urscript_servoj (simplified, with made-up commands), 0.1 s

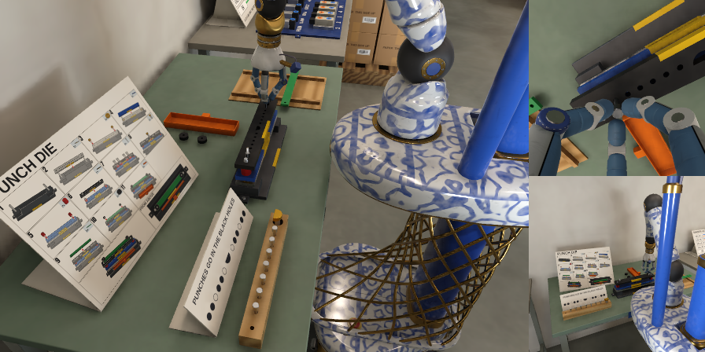R joints -13 25 -35 124 26 37 -70, 420 -105 958, 2 2 -100, 87 50 3, 12, tips 0 -12 146, 12 7 146, -13 7 146. Torso joints 593. Base. Camera 233 854 1530, 15 -73 -66, -98 -20 0
servoj([-0.2242, 0.4336, -0.6077, 2.1652, 0.4538, 0.6462, -1.2278])
rq_move(234)
set_thumb([0.000, -0.012, 0.146])
set_index([0.012, 0.007, 0.146])
set_middle([-0.013, 0.007, 0.146])
set_torso([0.593])
set_base([0.000, 0.000, 0.0000])

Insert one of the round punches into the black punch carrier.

servoj([-0.3996, 0.3494, -0.7092, 2.1856, 0.3794, 0.6994, -1.0833])
rq_move(201)
set_thumb([0.000, -0.024, 0.146])
set_index([0.022, 0.013, 0.146])
set_middle([-0.023, 0.013, 0.146])
set_base([0.000, 0.000, -0.0001])
